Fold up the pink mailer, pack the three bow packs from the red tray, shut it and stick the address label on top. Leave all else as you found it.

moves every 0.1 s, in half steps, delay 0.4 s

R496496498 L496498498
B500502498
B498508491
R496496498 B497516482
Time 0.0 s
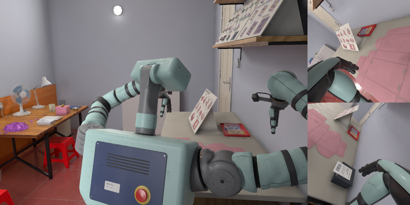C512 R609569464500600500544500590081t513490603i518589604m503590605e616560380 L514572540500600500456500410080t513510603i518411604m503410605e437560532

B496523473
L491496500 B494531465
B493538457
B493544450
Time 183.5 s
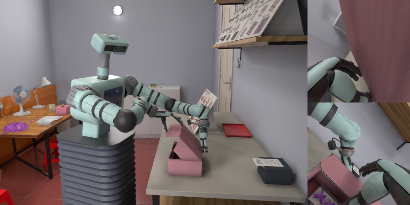C512 R525591551536593491590463479078t513499606i518589604m504589605e472560486 L564624548512599499514499599040t515487605i520435605m503434605e528583634

R497496501
hold
R515500496
R542502486 L494496499
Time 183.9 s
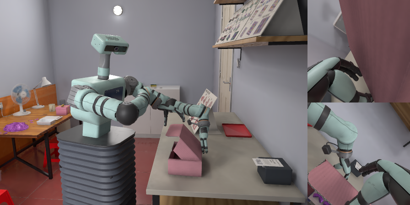C512 R526587550530595493593470479081t513490603i518589604m504589605e472558486 L565624548512599499514499599040t513487605i518434605m503434605e528583634

R542514486500498496500 L495496497500498500500
R513530495497498488500
R491538500495500478500
R488538501495500472500
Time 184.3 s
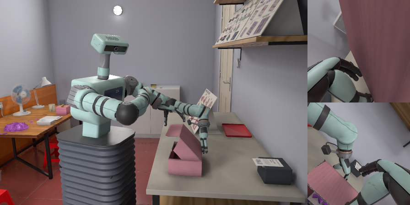C512 R527587550530595493593469479081t513490603i518589604m504589605e472558486 L565624548512599499514499599040t513488605i518434605m503434605e528583634

R496538500496500476500
R507540499496500485500e495522502 L497498501
R519538498t500502501
R525534494
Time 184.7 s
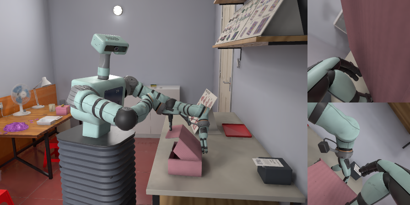C512 R532594548540591491589459480081t513488603i518589604m504589605e469567486 L564624548512599499513499599040t513488605i518434605m503434605e528583634

R525534494501500503500t501504502 Lt501499499
R520536496503500508500t501506502
R512538497505500518500e506494505
R505540498507500532500t501508503e511484505 Lt501500500
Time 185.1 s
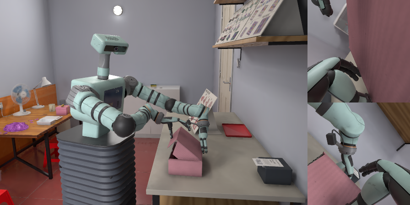C512 R534602548549587489585450481081t512486602i518589604m504589605e469571486 L564624548512599499513499599040t512487605i518434605m503434605e528583634

R498536499509500544500t501509503e511480505
R493530501511500549500t501509503e512480508
R491524500511500549500t501509503e513478510
R488520501512500552500t501509503
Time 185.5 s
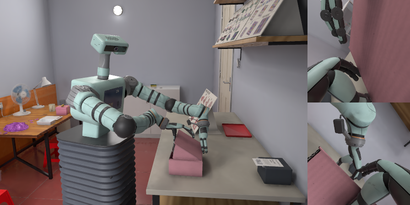C512 R538610547541591491588458480081t512485601i518589604m504589605e469571487 L564624548512599499513499599039t512487604i517434605m503434605e528583634

R490518502509500544500 Lt503500500i502500500
R495512502506500525500i500497501m500493502 Lt503501501
Rt500499500m500494502 Lt501500500i502500500
Rt499495498m501493502 Lt499500500
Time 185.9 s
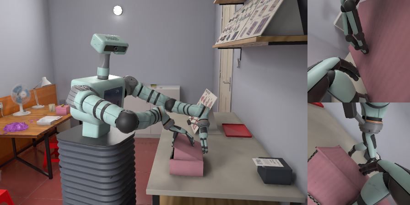C512 R535617547505600499598495479081t513489603i518592603m503595603e472565489 L564624548512599499513499599040t511487604i516434605m503434605e528583634

Rt499494498m501492502
hold
Rm500493502
Li500500501
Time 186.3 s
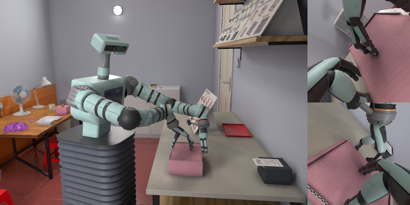C512 R535619548490600502597510479081t514494605i518589604m503593604e473564490 L564624548512599499513499599040t514487604i518434605m503434605e528583634

R493484501499500497500t500507501i500490501m500492501 L502488501500502500500t500499500i499501500
R488452501497496488500t500513501i500485501m500487500 L507470503500504500500t500491499i499506499m500503499
R493432486496496476500i500486500m500489499 L497460507501516503500t501481497i499513498m500506499
R498442457494500469500t500509501i500495500m500489500 L473462512504536506500t502472492i499518496m500510498
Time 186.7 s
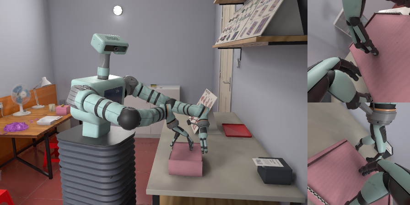C512 R534619548490600502597510479081t513490603i518589604m504590605e473564490 L564624548512599499513499599040t513487604i519434605m503434605e528583634

R507460426491504467500t500505499i500496500m500495500 L459464512505548509500t500503501i500499501m500499501
R517480400491506467500t500504498m500495500 L455464512504552511500t499513503i500492502m500498501
R522490385492506470500t500498500i500495500m500498500 L455466512504552511500
R522494380492506470500t500509500i500490500m500494500e434506448 L455466512504552511500
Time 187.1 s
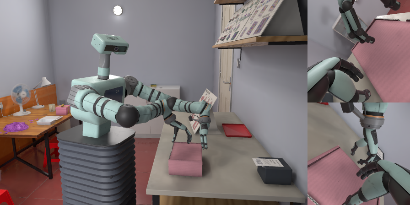C512 R534609545504600499598496480061t513502606i518574605m504577605e472561487 L564618549510599499523499597021t513475603i518443604m503439604e529580634

R523494383492506470500t499500500i500499500m499500500e439506456 L465474510505540509500
R523492383492506470500t500510499i500496500m500498500e441506462 L481486507503518503500
R525492384491506467500t500499499i500505500m500502500e447510471
R524492386491506467500e453514478
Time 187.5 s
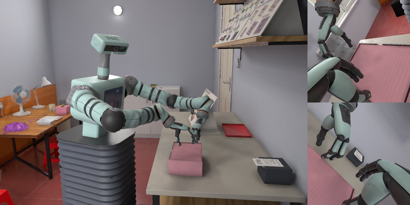C512 R540605519530595492592469477051t513506605i518568605m504570605e456561472 L553610552502600499562500578031t512482605i518439606m503438605e531575630

R524494386493506468500m500501500e460522486
R524494386493506468500t500498500e468526492
R517494411494504475500
R507498461
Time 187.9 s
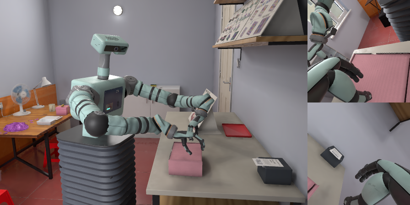C512 R546604493551585484581447476048t513510604i518569605m503570605e444563465 L551609553501600500568500573031t512483605i518439606m503438605e531574629

R501498494499502497500
hold
hold
hold
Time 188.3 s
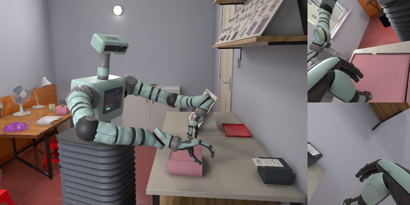C512 R550603474563575479571434476050t512508604i518571605m503571605e438566463 L551609552500600500568500573032t512483605i518439606m503438605e531574629

R499496502
R501496503
hold
hold
hold
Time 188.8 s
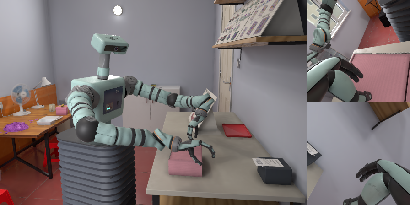C512 R550603474563575479571433476050t512508604i518571605m503571605e438566464 L551609553500600500568500573032t512483605i518439606m503438605e531574629

B500498504
B502491513
B504481526
R498498495501500498500 B506471540
B507463552
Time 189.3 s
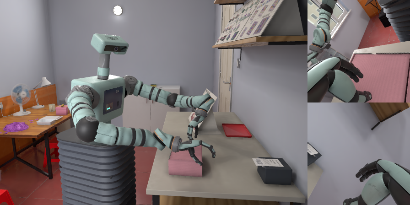C512 R551603474563575479571433476050t512508604i518571605m503571605e439567464 L551609553500600500568500573032t512483605i518439606m503438605e531574629

B509457561
B511452567
B512450571
B512450572
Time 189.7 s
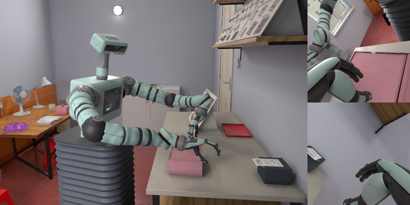C512 R558602478565574483572433482050t512508604i518571605m503571605e447567458 L552609556500600500562500578032t512483605i518439606m503438605e526574630

B511451570
B510454565
B509459557
B507466547
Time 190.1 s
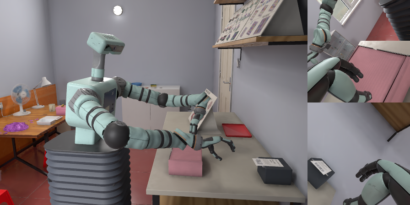C512 R575603486567574497574433496050t512508604i518571605m503571605e471567445 L554609562500600500545500589032t512483605i518439606m503438605e514574630

R497496505 B505475535
B503485521
B501494508
hold
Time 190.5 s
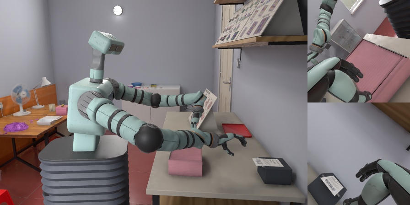C512 R591603499566574511573433511050t512508604i518571605m503571605e496567438 L554609568500600501526499596032t512483605i518439606m503438605e501574627

hold
hold
hold
hold
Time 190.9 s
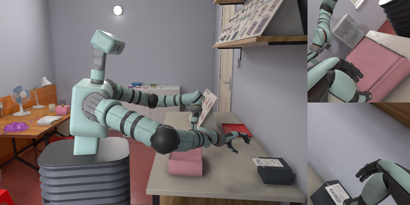C512 R596603504565574516572433516050t512508604i518571605m503571605e506567437 L555609571500600500519500598032t512483605i518439606m503438605e497574626

hold
hold
R499502502500500496500t500502500i500499500
R514530504504500482500t500506500i500495500m500495500
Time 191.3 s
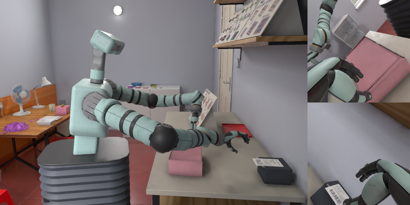C512 R596603504565574515572433516050t512508604i518571605m503571605e506567436 L554609571500600500519500598032t512483605i518439606m503438605e497574626

R531562505509500467500
R538576504509500460500t500505500i500495500m500495500e491606562
R535574505508500464500t500504500i500495500m500495500
R536554512504500478500t500504500i500495500m500495500
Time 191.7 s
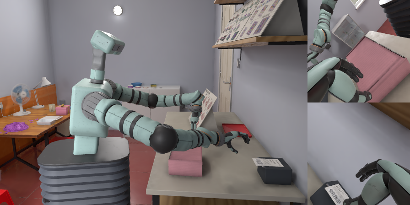C512 R596603504566573515571432516050t512508604i518571605m503571605e506568437 L554609571500600500519500598032t512483605i518439606m503438605e497574626

R538532513t500504500i500495500m500495500
R540512509t500504500i500495500m500495500
R535504505t500504500i500495500m500495500
R519498502500500500500t500504500i500495500m500495500
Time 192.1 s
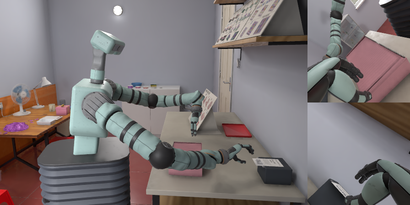C512 R606620506583552520551414512036t513515604i518563605m503564605e505590452 L554609571500600500519500598032t512483605i518439606m503438605e497574626

R504496502t500504500i500495500m500495500
Rt500504500i500495500m500495500
Rt500504500i500495500m500495500
Rt500504500i500495500m500495500
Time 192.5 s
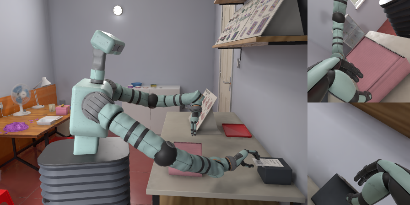C512 R614623507584550520549413512027t513519604i518558605m503558605e508590461 L554609571500600500519500598032t512483605i518439606m503438605e497574626

R497494501t500504500i500495500m500495500
Rt500504500i500495500m500495500
Rt500504500i500495500m500495500
Rt500504500i500494500m500494500
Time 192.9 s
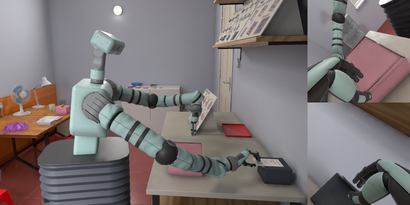C512 R614623508584550520549413512017t513523604i518552605m503552605e509590462 L554609571500600500519500598032t512483605i518439606m503438605e497574626

Rt500505500m500497500
Rt500505500i500499499m500500499
Rt500505500
Rt501510496i499490496m500494497
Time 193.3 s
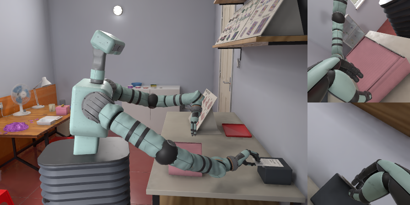C512 R615623508584550520549413512006t513528604i518546606m503546606e509590462 L554609571500600500519500598032t512483605i518439606m503438605e497574626

R498494499t502521490i498483492m501490496
R498478499t503529484i497478488m501488494
R498462499t503528485i497480489
R497452501i497479488m500491495
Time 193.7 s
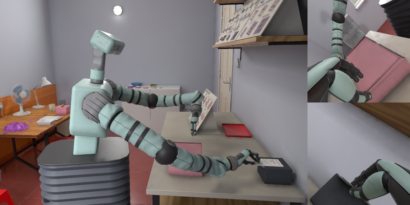C512 R614623508584550520549413512001t513531605i518544606m503545605e509590462 L554609571500600500519500598032t512483605i518439606m503438605e497574626

R496446500m500492496
R494436499i497480489e506472477
R493428501e507466475
R486426507e504470473
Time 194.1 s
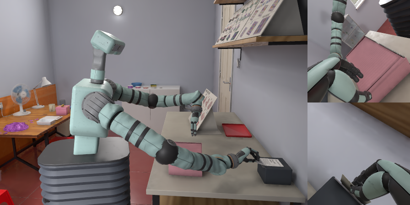C512 R615619508584550520549413511000t513534604i518542605m504541604e509588460 L554609571500600500519500598032t512483605i518439606m503438605e497574626

R473434512e500476471
R443450524e490488469
R414468540m500490494e481504469
R397482547e480516477
